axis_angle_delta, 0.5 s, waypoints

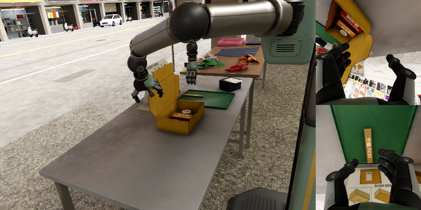R 587 -370 125, 0 0 -100, -2 100 0, 49, tips 0 -34 144, 23 32 146, 0 32 147, -23 32 147. L 599 237 241, 20 -55 -81, 73 64 -25, 90, tips 0 55 145, 23 -53 147, 0 -53 147, -23 -53 147. Base. Camera 71 1092 614, 45 -80 -39, -89 -45 -9

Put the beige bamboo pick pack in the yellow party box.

right position: 0.3 0.2 -4.6; rotation: 0.05 -0.15 0.99 0.5; gripper: 4.3; thumb: 0.0 0.4 0.0; index: 0.0 -0.2 0.0; middle: 0.0 -0.3 0.0; ring: 0.0 -0.2 0.0
left position: 0.0 0.0 0.0; gripper: 9.1; thumb: 0.0 0.0 0.0; index: 0.0 0.0 0.0; middle: 0.0 0.0 0.0; ring: 0.0 0.0 0.0
base: 0.0 0.0 0.0
